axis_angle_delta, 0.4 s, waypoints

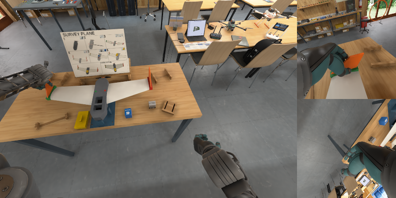R 478 -139 193, 75 -45 -48, 0 73 -69, 33, tips 15 23 124, 21 71 126, 4 71 126, -12 71 121. L 302 899 142, 27 29 -92, 68 -73 -3, 22, tips 15 -29 124, 25 -66 125, 7 -66 125, -10 -41 61. Base. Head 31 55. Camera 222 38 719, 49 30 -82, 52 -85 0

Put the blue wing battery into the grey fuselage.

right position: 0.0 0.0 0.0; gripper: 3.4; thumb: 0.0 0.0 0.0; index: 0.0 0.0 0.0; middle: 0.0 0.0 0.0; ring: 0.0 0.0 0.0
left position: -2.2 -1.2 7.4; gripper: 2.0; thumb: 0.0 -0.1 0.0; index: -0.1 0.1 0.0; middle: 0.0 0.0 0.0; ring: 0.0 0.1 0.5
base: 0.0 0.0 0.0
